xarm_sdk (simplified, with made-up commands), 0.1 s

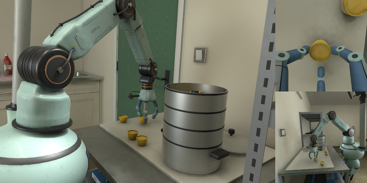R 488 202 51, 0 0 -100, 64 77 0, 54, tips 0 -35 147, 25 15 148, -36 21 147. Base. Camera -121 -662 394, 53 83 -19, 85 -53 3
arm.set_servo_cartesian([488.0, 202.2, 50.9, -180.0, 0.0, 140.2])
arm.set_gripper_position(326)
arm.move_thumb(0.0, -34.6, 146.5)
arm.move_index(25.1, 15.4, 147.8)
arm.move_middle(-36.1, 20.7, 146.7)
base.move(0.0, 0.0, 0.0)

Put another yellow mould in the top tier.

arm.set_servo_cartesian([487.6, 177.6, 77.9, -180.0, 0.0, 138.7])
arm.set_gripper_position(233)
arm.move_thumb(0.0, -28.6, 145.5)
arm.move_index(22.4, 12.2, 147.0)
arm.move_middle(-35.8, 20.6, 146.6)
base.move(-0.1, 0.1, 0.0)
